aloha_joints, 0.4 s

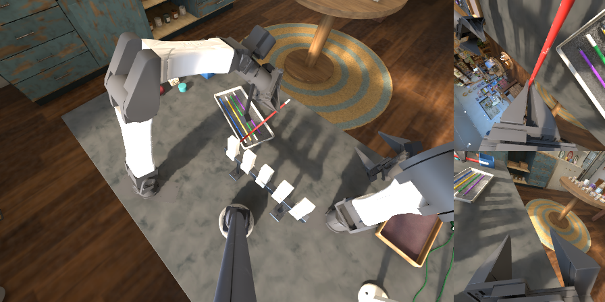R joints -64 -10 149 44 20 56, 280 -360 122, 84 42 -35, 55 -69 48, 75. L joints 40 19 92 30 60 26, 345 -75 137, 10 -74 -67, 46 63 -63, 5. Camera -96 11 627, 47 8 -88, 17 -99 0
[0.704, 0.327, 1.603, 0.519, 1.049, 0.459, 0.07, -1.126, -0.182, 2.602, 0.776, 0.358, 0.980, 1.00]

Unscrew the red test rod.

[0.988, 0.480, 1.207, 0.956, 1.814, 0.272, 0.00, -1.126, -0.182, 2.602, 0.776, 0.358, 0.980, 1.00]
